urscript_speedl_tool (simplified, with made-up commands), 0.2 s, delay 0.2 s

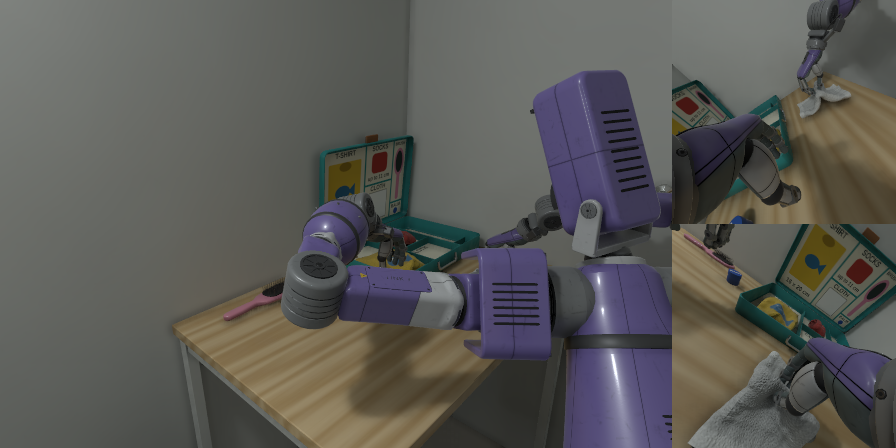R 430 519 1068, -4 100 2, -69 -4 72, 6, tips 17 38 123, 21 59 125, 4 59 125, -13 55 122. L 127 448 959, 9 99 11, -62 14 -78, 51, tips 15 -14 125, 21 -80 125, 4 -80 125, -13 -80 121. Base. Camera 581, -1 33 94, 100 2 0

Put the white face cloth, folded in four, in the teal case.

right: speedl(in_tool([0.002, 0.000, -0.006, 0.00, 0.00, 0.00]), a=5)
right: rq_move(255)
right: set_thumb([0.000, 0.000, 0.000])
right: set_index([0.000, 0.000, 0.000])
right: set_middle([0.000, 0.000, 0.000])
right: set_ring([0.000, 0.000, 0.000])
left: speedl(in_tool([0.000, 0.000, 0.000, 0.00, 0.00, 0.00]), a=5)
left: rq_move(119)
left: set_thumb([0.000, 0.000, 0.000])
left: set_index([0.000, 0.000, 0.000])
left: set_middle([0.000, 0.000, 0.000])
left: set_ring([0.000, 0.000, 0.000])
set_base([0.000, 0.000, 0.00])
